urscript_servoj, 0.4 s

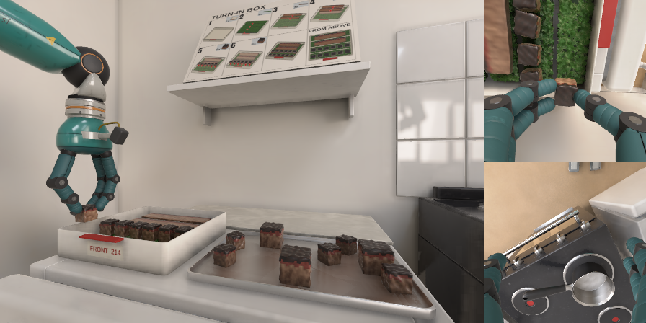R joints 133 76 -61 106 125 -115 -19, 389 -204 1169, 0 0 -100, 0 100 0, 126, tips 0 -75 146, 12 74 147, -12 74 147. L joints 88 141 -83 118 -67 72 -157, 256 553 933, 0 0 -100, -89 -45 0, 18, tips 0 18 145, 12 -17 146, -12 -18 146. Torso joints 405. Base. Head 46 0. Camera 161 65 1006, 70 72 0, 72 -70 0
servoj([2.3276, 1.3328, -1.0591, 1.8431, 2.1891, -2.0118, -0.3359]) # right
rq_move(0) # right
set_thumb([0.000, -0.075, 0.146]) # right
set_index([0.012, 0.074, 0.147]) # right
set_middle([-0.012, 0.074, 0.147]) # right
servoj([1.5324, 2.4637, -1.4486, 2.0653, -1.1768, 1.2526, -2.7478]) # left
rq_move(218) # left
set_thumb([0.000, 0.018, 0.145]) # left
set_index([0.012, -0.017, 0.146]) # left
set_middle([-0.012, -0.018, 0.146]) # left
set_torso([0.405])
set_base([0.000, 0.000, 0.0000])
set_head([0.8008, 0.0004])

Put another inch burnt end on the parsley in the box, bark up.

servoj([1.5031, 2.4320, -1.5265, 2.0915, -1.2260, 1.1400, -2.7245]) # left
rq_move(223) # left
set_thumb([0.000, 0.017, 0.144]) # left
set_index([0.012, -0.016, 0.146]) # left
set_head([0.8008, 0.0018])
